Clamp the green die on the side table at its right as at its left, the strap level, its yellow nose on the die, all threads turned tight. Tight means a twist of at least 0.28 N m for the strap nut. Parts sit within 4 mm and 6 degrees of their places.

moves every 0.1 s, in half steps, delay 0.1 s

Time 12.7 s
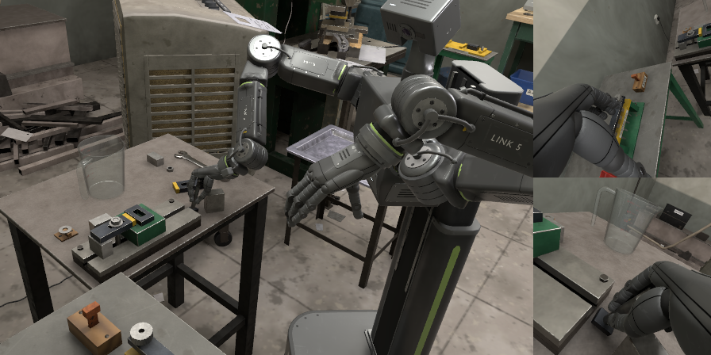C532 R467683511471593477415486551003t513531604i520544605m505549605r491536547l481535543e507601569 L529600387500600500600500508081t513510603i518411604m503410605r489410602l476412586e623579386

hold
R500498503499502499500
R497498503
R499498501499502499500
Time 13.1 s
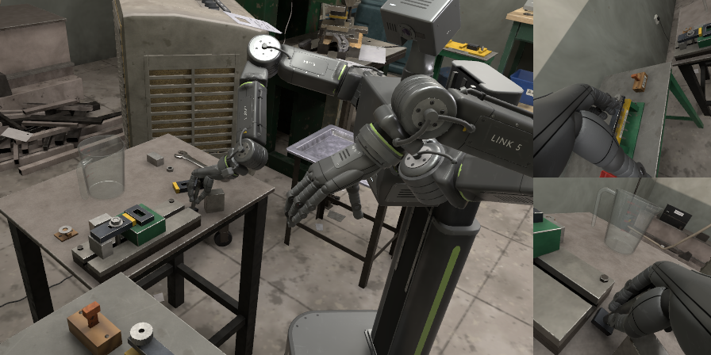C532 R467683511471593477415486551003t513531604i520544605m505549605r491536548l481535543e507601569 L529600387500600500600500508081t513510603i518411604m503410605r489410602l476412586e623579386

R499498501
hold
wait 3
R503496500501498499500
hold
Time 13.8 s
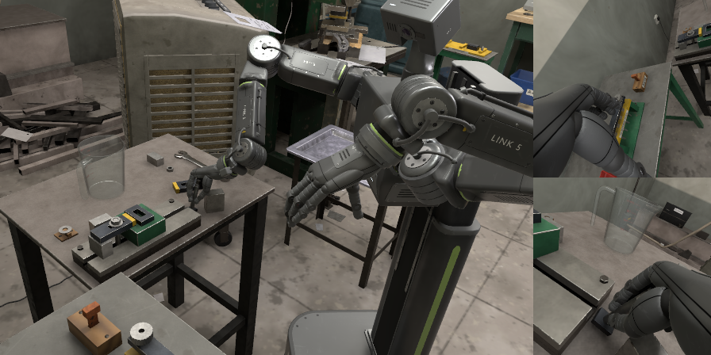C532 R466683511471593476416487552003t513531604i520544605m505549605r491536548l481535543e507601569 L529600387500600500600500508081t513510603i518411604m503410605r489410602l476412586e623579386

hold
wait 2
R501500501
R500500500500498500500
R499500499
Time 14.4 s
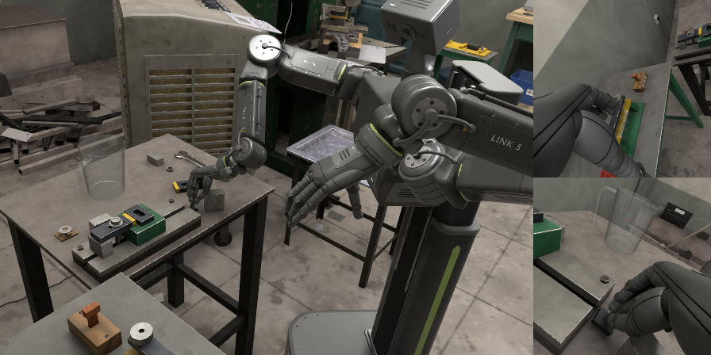C532 R467682511472593477415487551003t513531604i520544605m505549605r491536548l481535543e507601569 L529600387500600500600500508081t513510603i518411604m503410605r489410602l476412586e623579386

R497498497
R497498497
R496498499
R494498498504502496500
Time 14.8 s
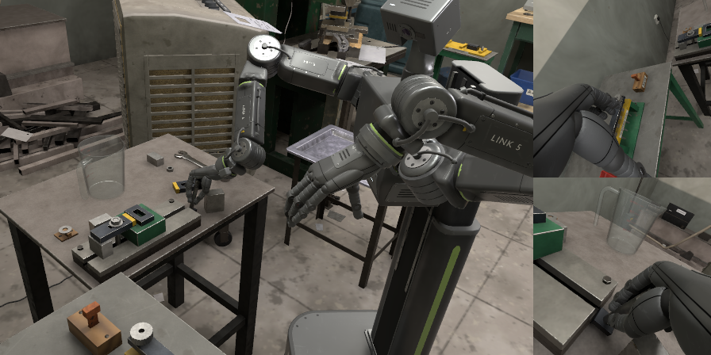C532 R466683510472593477415487550003t513531604i520544605m505549605r491536548l481535543e507601569 L529600387500600500600500508081t513510603i518411604m503410605r489410602l476412586e623579386

R494496495509504492500e495490472
R494494489515508486500e495484461
R494494486516510485500e494486455
R492496485517512483500e494492452
